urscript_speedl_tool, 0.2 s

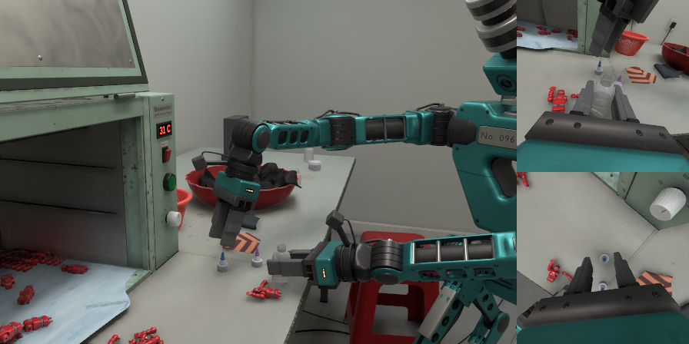R -67 326 827, -26 95 -16, -52 -1 85, 40. L 44 364 788, -88 21 42, 43 0 90, 34. Camera 1150, 0 23 97, 100 -1 0

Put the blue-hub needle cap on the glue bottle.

speedl(in_tool([-0.009, 0.001, 0.028, 0.00, 0.00, 0.00]), a=5) # right
rq_move(147) # right
speedl(in_tool([0.000, 0.000, 0.000, 0.00, 0.00, 0.00]), a=5) # left
rq_move(179) # left
